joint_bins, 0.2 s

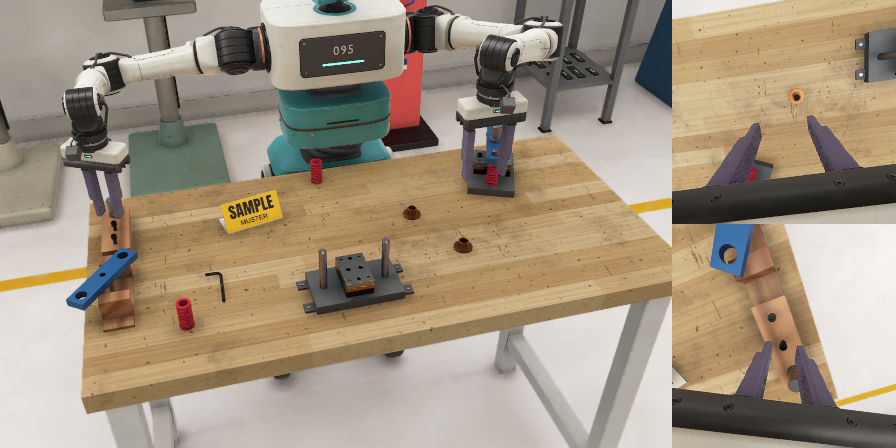R joints 129 103 -115 102 -96 104 -153, 306 -569 88, 0 0 -100, -46 -89 0, 33. L joints 101 37 -83 84 -82 105 -130, 510 210 188, 0 0 -100, 2 -100 0, 68. Torso joints 372. Base. Camera 1651 -368 976, -78 18 -59, 23 97 -1

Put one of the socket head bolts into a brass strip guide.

126 130 126 130 127 124 128 66 128 128 128 128 128 128 128 135 128 128 128 128
